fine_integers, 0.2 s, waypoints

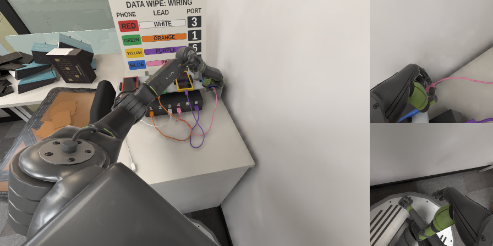R 43 -220 411, 13 58 -81, 9 -82 -57, 96, tips 15 -12 123, 21 106 124, 4 106 125, -13 107 122, -28 104 102. L 630 278 983, 14 -9 -99, -72 68 -16, 1, tips 19 -36 106, 19 -57 107, 6 -45 63, -10 -43 56, -22 -42 51. Base. Head 37 50. Camera 81 44 1434, 52 38 -77, 60 -80 0
4260,-21967,41073,-25216,-640,-1973,9600,1496,-1207,12305,2111,10569,12423,396,10635,12531,-1254,10673,12161,-2814,10439,10221,62968,27801,98335,-12109,27879,-2108,67,1866,-3551,10581,1852,-5716,10743,639,-4519,6267,-1025,-4313,5604,-2181,-4177,5096,0,0,0,6387,8734

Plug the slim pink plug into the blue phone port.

4300,-21933,41090,-25233,-634,-1946,9600,1492,-1200,12307,2112,10562,12425,393,10631,12533,-1256,10666,12164,-2815,10434,10224,63357,28562,98296,-12193,27846,-2095,50,1814,-5343,9615,2337,-3751,9186,642,-4442,6317,-1063,-4270,5565,-2138,-4173,5089,13,15,2,6382,8733
